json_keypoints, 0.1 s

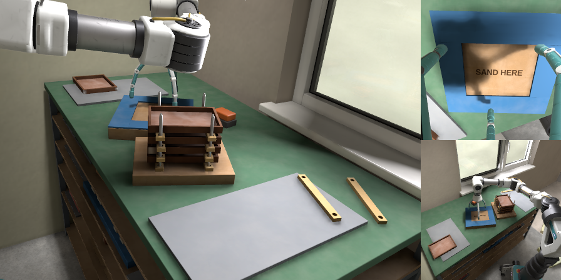R 573 -371 887, 0 0 -100, -97 24 0, 175, tips 0 -94 199, 82 47 199, -82 47 200. Base. Camera -490 -741 1290, 88 16 -44, 22 -97 8
{"arm": {"points": [572.7, -370.2, 1007.0, 667.9, -393.5, 887.5, 478.5, -347.6, 886.5], "thumb": [0.0, -94.2, 199.5], "index": [81.7, 47.3, 199.4], "middle": [-81.8, 47.0, 199.5]}, "base": [0.0, 0.0, 0.000]}

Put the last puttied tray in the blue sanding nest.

{"arm": {"points": [574.2, -369.5, 1006.4, 669.2, -392.8, 886.7, 479.7, -346.9, 886.1], "thumb": [0.0, -94.9, 199.5], "index": [81.8, 47.6, 199.5], "middle": [-81.8, 46.9, 199.6]}, "base": [4.6, -5.7, 0.077]}
